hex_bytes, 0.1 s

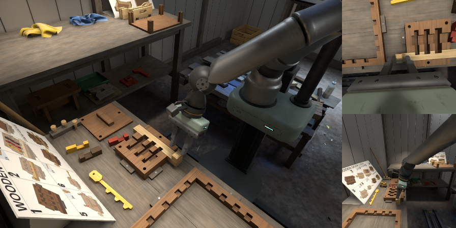R 57 531 457, -22 95 -23, -73 0 69, 36. Base. Camera 622, 4 66 75, 100 -6 0

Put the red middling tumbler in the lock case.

800800800800800800ABF8007E6800
